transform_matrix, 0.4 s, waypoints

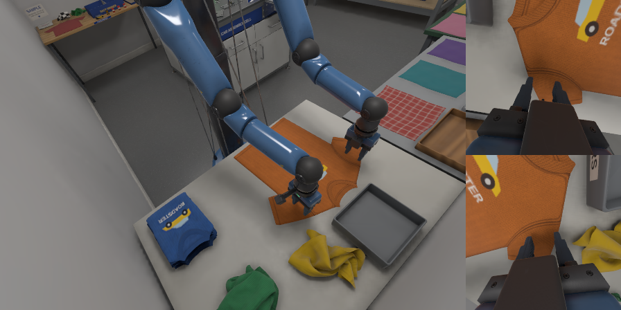R 602 -163 42, 0 0 -100, 100 -7 0, 42. L 590 147 45, 0 0 -100, -100 -7 0, 42. Base. Camera 798 -467 796, -56 28 -78, 61 78 -16
right matrix: 0.068 0.998 -0.004 0.602 0.998 -0.068 0.001 -0.163 0.000 -0.004 -1.000 0.042; gripper: 0.042
left matrix: 0.068 -0.998 -0.004 0.590 -0.998 -0.068 0.001 0.147 -0.001 0.004 -1.000 0.045; gripper: 0.042
base: 0.000 0.000 0.000

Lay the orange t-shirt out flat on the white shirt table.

right matrix: -0.006 1.000 -0.001 0.609 1.000 0.006 -0.003 -0.154 -0.003 -0.001 -1.000 0.028; gripper: 0.039
left matrix: 0.003 -1.000 0.001 0.593 -1.000 -0.003 -0.002 0.154 0.002 -0.001 -1.000 0.027; gripper: 0.039
